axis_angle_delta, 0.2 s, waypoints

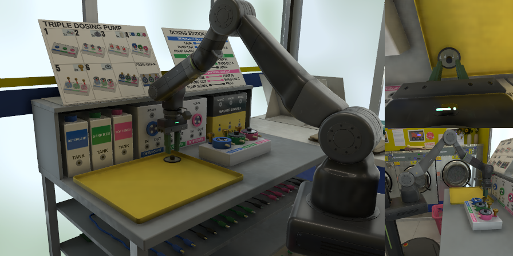R 645 -212 47, 0 0 -100, 36 93 0, 32. Base. Camera 93 826 418, 40 -88 -24, -91 -42 1

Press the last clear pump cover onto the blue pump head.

position: -0.1 0.1 -1.4; rotation: -0.33 -0.94 0.00 0.6
base: 0.0 0.0 0.0
